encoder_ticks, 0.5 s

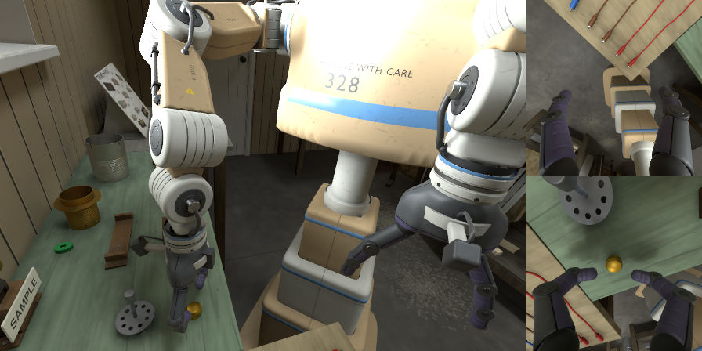R joints 89 8 -127 66 -55 14 -45, 450 -179 28, -2 1 -100, -95 -31 1, 45, tips 0 -31 130, 0 31 130. L joints 106 10 -105 92 -77 14 -98, 392 119 189, 0 0 -100, 0 -100 0, 126, tips 0 75 146, 0 -74 147. Torso joints 551. Base. Camera 674 32 454, -80 -36 -48, -44 89 8
3061,2134,608,2795,1424,2204,1531,45,0,-31,130,0,31,130,3251,2157,849,3099,1176,2209,938,126,0,75,146,0,-74,147,551,0,0,2048

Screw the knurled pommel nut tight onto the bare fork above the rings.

3040,2119,610,2766,1424,2189,1507,45,0,-31,130,0,31,130,3251,2157,850,3098,1176,2209,938,126,0,75,146,0,-74,147,550,0,0,2048
